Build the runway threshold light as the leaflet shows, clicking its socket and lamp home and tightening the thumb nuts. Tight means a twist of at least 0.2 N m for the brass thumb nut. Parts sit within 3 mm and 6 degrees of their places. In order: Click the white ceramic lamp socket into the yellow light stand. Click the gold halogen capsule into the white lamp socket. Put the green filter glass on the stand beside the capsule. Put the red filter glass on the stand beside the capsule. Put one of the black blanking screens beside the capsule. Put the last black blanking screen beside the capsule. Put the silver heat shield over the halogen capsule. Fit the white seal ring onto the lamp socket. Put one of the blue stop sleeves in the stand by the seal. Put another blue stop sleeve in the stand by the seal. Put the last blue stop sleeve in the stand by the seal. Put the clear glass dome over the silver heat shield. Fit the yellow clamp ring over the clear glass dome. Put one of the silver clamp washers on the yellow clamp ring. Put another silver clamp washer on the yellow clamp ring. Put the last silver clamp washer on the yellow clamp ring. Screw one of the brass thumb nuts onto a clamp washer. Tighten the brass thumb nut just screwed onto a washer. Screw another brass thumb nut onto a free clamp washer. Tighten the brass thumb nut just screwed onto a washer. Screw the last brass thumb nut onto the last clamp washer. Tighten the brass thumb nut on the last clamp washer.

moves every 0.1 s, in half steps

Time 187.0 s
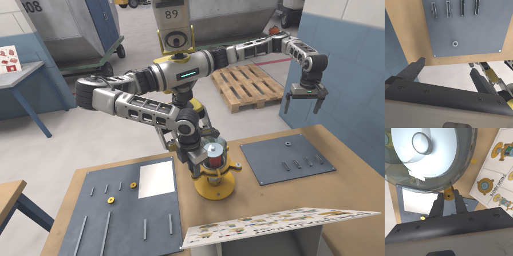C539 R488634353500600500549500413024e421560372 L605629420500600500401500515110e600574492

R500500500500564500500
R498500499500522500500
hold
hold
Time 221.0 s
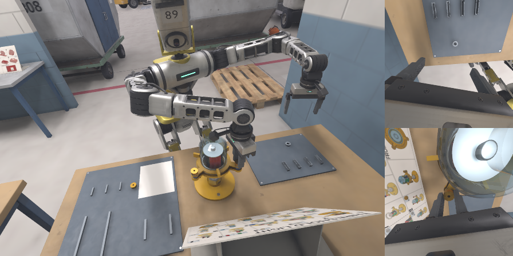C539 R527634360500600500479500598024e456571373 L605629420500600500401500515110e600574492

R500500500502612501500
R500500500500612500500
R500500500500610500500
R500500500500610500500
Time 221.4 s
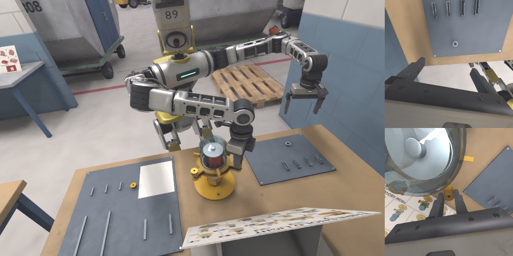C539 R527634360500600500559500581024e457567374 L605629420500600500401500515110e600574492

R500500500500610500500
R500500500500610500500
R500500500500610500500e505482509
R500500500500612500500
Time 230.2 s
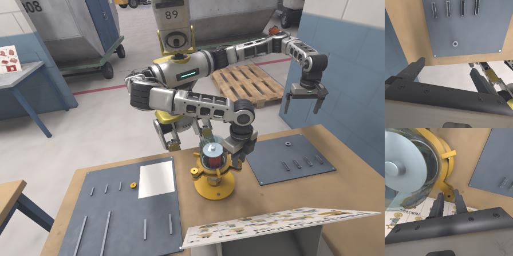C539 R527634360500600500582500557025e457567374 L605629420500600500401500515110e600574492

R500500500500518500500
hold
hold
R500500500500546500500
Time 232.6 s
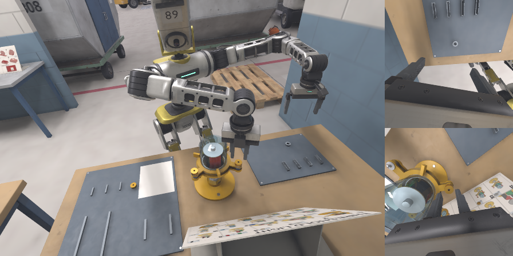C539 R527623360501600500596499474032e458560377 L605629420500600500401500515110e600574492

R488408501500496500500
R472410503500488500500
R446426502500478500500
R423448504500470500508
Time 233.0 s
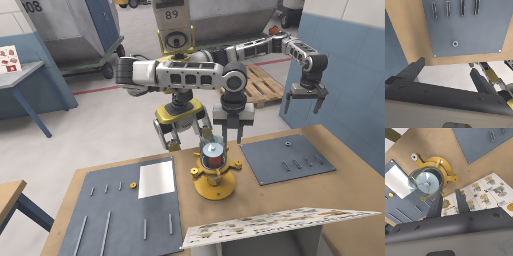C539 R518606360501600500599499486032e450551378 L605629420500600500401500515110e600574492

R412474505500466500500
R410492505499466502500
R412502505499466502500
R412508505502464501500e411504496
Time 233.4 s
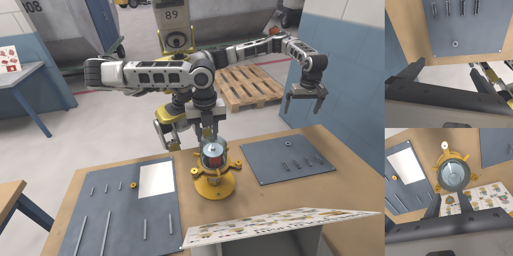C539 R499604362501600499599499512040e430549376 L605629420500600500401500515110e600574492

R412526505502464501500
R414544504502466501500
R417558503500468500500
R416562505499468502500
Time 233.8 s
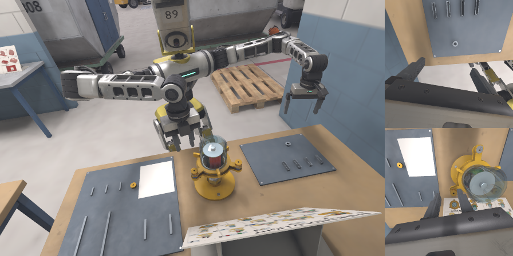C539 R480614363501600500593499537040e410555376 L605629420500600500401500515110e600574492

R416564505499468502500
R419564504500468500500
R419564504502468501500
R416564505502468501500
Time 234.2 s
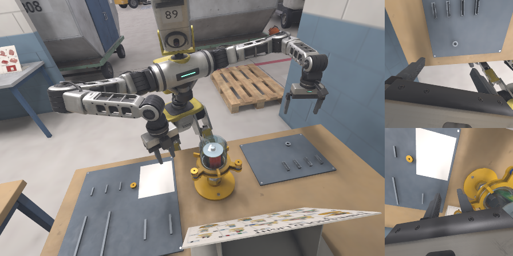C539 R461628364501600500581499559040e393566379 L605629420500600500401500515110e600574492

R416564505500466500500
R418564506500466500500
R418564506499468502500
R419564504499468502500
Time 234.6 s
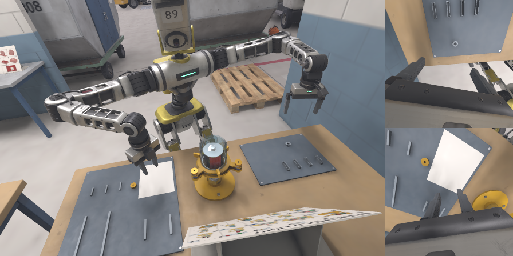C539 R443643365500600500563500577040e377579388 L605629420500600500401500515110e600574492

R419564504500468500500
R419562504500468500500
R423558504499468502500
R432552504499472502500
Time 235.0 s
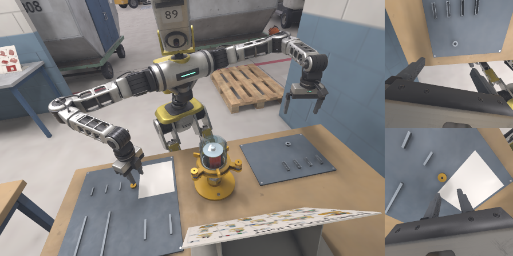C539 R426656366500600500543500590040e366590402 L605629420500600500401500515110e600574492

R448540502500480500500
R466526502500486500500
R482512501
hold
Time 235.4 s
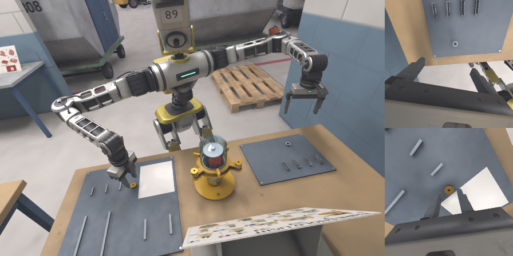C539 R419661367500600500535500594040e362593409 L605629420500600500401500515110e600574492

hold
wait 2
R502506501500490500500
R502514501500480500500e502488492
R500520500500476500500
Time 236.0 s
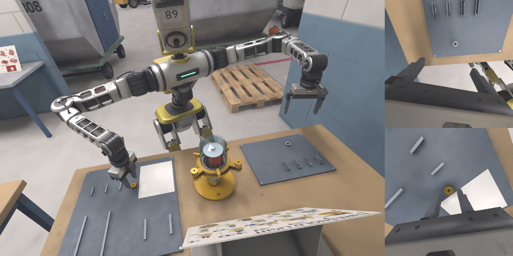C539 R419662367500600500528500596040e362592408 L605629420500600500401500515110e600574492

R500522500500476500500
R500524500500484500500
R500526500
R499518502
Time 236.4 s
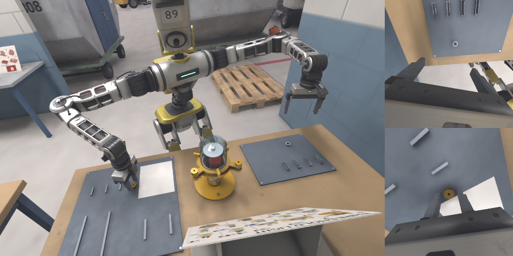C539 R419668367500600500516500599040e363591407 L605629420500600500401500515110e600574492

hold
R500500500
R501500498500500500461
hold
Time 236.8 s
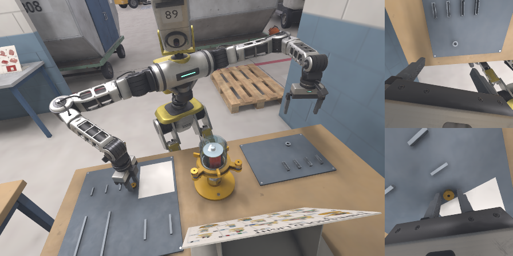C539 R419669367500600500517500599025e363591406 L605629420500600500401500515110e600574492

hold
hold
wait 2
R500488500
R504476502
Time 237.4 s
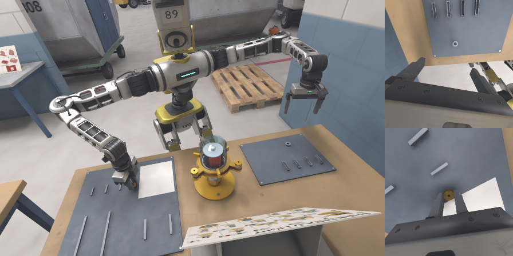C539 R419668367500600500517500599025e363591407 L605629420500600500401500515110e600574492

R519464507500490500500
R537458511500480500500
R552460515500472500500
R560466519500466500500
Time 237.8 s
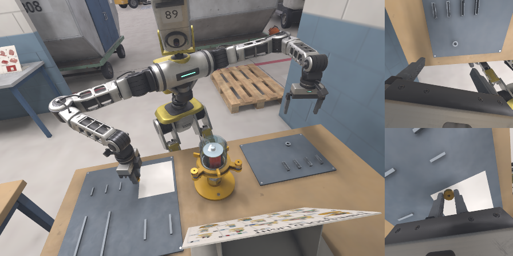C539 R427659369500600500503500600025e365590403 L605629420500600500401500515110e600574492

R562468518500464500500
R564468519500466500500
R564468519500466500500
R562468518500464500500
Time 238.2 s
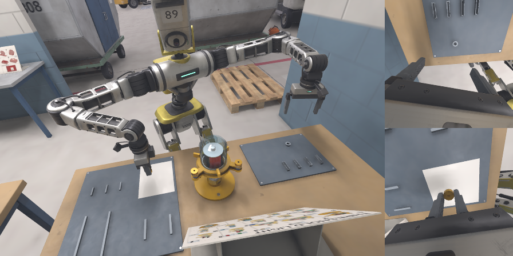C539 R441652373500600500477500597025e372586393 L605629420500600500401500515110e600574492

R562468518500464500500
R564468519501466498500
R564468519501466498500
R562468518500466500500
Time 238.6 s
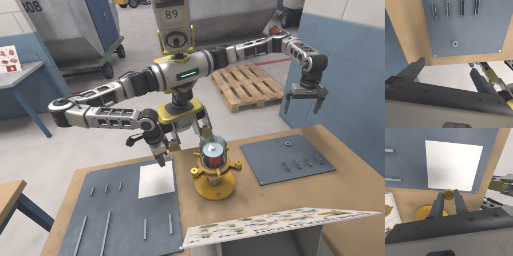C539 R455645377500600500451500587025e383581382 L605629420500600500401500515110e600574492

R562468518502466501500
R562468518500466500500e564468466
R562468518500466500500e564466470
R562468518501464498500e566474476
